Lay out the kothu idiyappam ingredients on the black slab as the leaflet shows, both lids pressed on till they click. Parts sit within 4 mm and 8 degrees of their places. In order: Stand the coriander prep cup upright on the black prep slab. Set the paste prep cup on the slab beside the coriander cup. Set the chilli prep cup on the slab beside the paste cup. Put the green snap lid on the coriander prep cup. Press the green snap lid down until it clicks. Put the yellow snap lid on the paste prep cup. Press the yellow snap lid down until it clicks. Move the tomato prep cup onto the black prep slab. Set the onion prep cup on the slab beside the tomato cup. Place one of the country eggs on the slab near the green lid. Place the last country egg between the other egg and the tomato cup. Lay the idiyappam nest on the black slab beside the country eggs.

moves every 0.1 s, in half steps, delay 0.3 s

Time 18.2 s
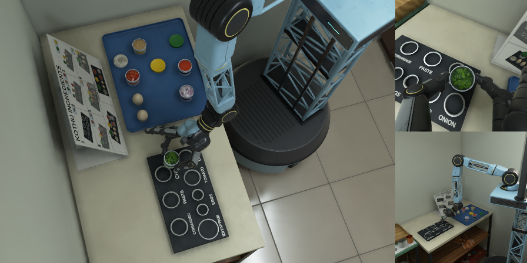C569 R501899378444572459435493576046t500466675i530626655m500535678r470624658e527736420

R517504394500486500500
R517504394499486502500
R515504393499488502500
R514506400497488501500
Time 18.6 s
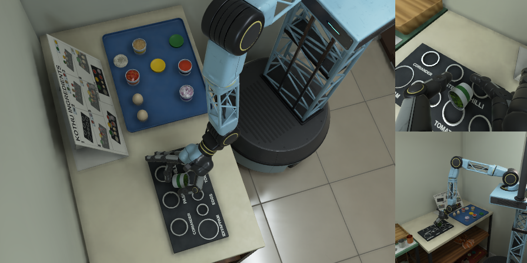C569 R505901355448572453429494570041t500467675i530626655m500532678r470624658e534738412

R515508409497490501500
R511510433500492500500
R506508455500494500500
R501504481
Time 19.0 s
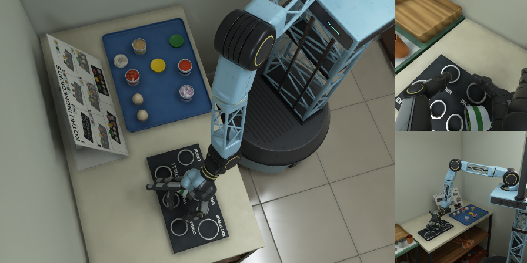C569 R508902333452571448423494563043t500466676i530626655m500532678r470624658e542742404

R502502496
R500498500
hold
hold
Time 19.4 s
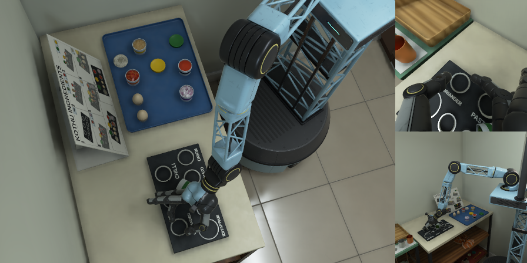C569 R509904325453571447421494561043t500466676i530626655m500533678r470624658e545746401

Rt500490501m500507501
hold
Rt500491500
Rt500493500m500505500
Rm500505500
Rm500505500
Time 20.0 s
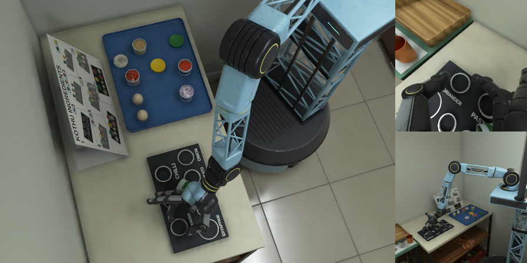C569 R509903325453571447421494561056t500459676i530626655m500538678r470624658e545746401

hold
hold
hold
R501492503504498502500r500504496
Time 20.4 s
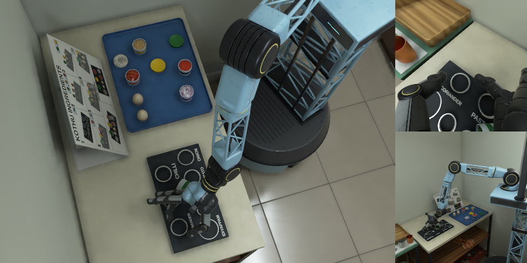C569 R509903325453571447421494561065t500454676i530626655m500542678r470624658e545746401

R502482505508494506500
R502476510515490511500
R505478515522488514500
R504478517526486515500e579462457
R506480518531484515500e589466455
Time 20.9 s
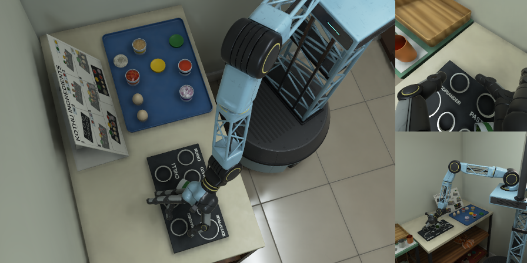C569 R509902325453571448420491559067t500454676i530626655m500544678r470625657e547744400

R506482518532484516500
R506484518532484516500
R506484518531484513500
R506486518531484513500
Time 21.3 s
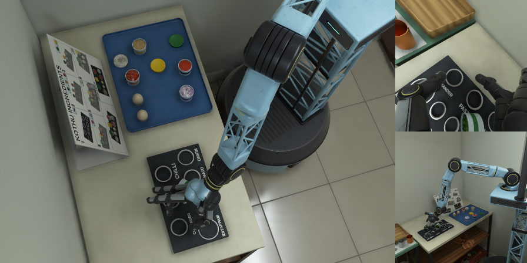C569 R510897329451575455416473547067t500454676i530626655m500544678r470625657e560736393

R506488518532484511500
R506488518534484512500
R506488518535484510500
R506490516533484510500
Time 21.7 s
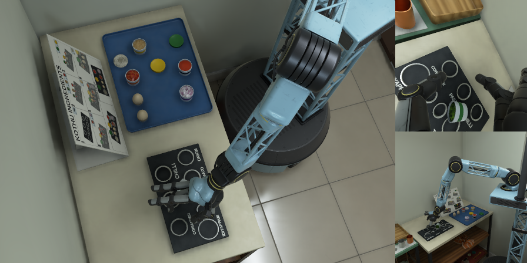C569 R511894333448578465415456528067t500454676i530626655m500544678r470625657e578733386

R505488515534482508500
R506490518534482508500
R506492518534482508500
R506492518534482506500
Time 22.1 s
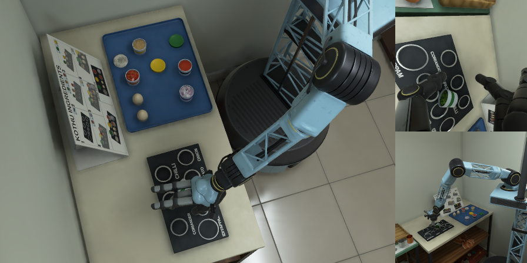C569 R512892337447581477416446506067t500454676i530626655m500544678r470625657e599735379

R505492519535482504500
R503494519533484503500
R504496517533482503500
R504496517533482503500
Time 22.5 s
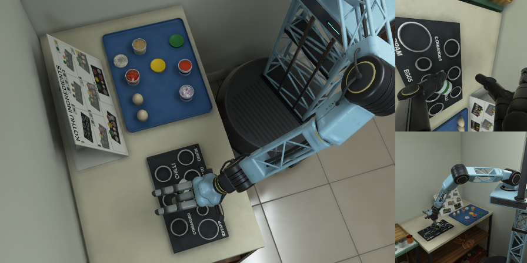C569 R513891340446583489419445481067t500454676i530626655m500544678r470625657e618743376

R504496517532482501500
R505498519533482499500
R503498519534482497500
R504500517532482496500
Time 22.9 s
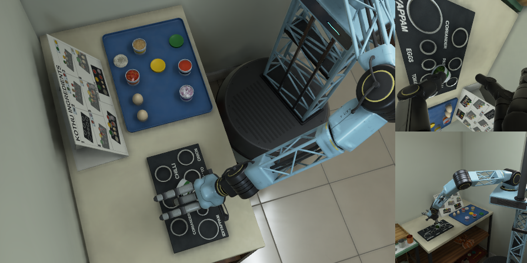C569 R514889344445583502424451458067t500454676i530626655m500544678r470625657e628750375

R504502517532482496500
R505504519533482494500
R506506518531482494500
R503510519531482494500
